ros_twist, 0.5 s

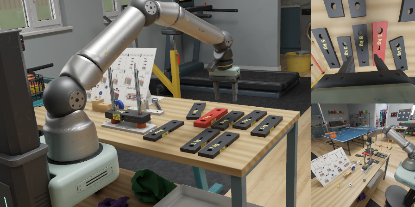R 694 -139 884, 6 0 -100, -3 100 0, 64. Base. Camera -554 -801 1294, 74 61 -28, 61 -79 -9

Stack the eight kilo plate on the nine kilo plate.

twist: {linear: {x: 0.007, y: -0.009, z: -0.071}, angular: {x: 0.01, y: -0.01, z: 0.04}}
gripper: {position: 0.064}
cmd_vel: {linear: {x: 0.000, y: 0.000}, angular: {z: 0.000}}
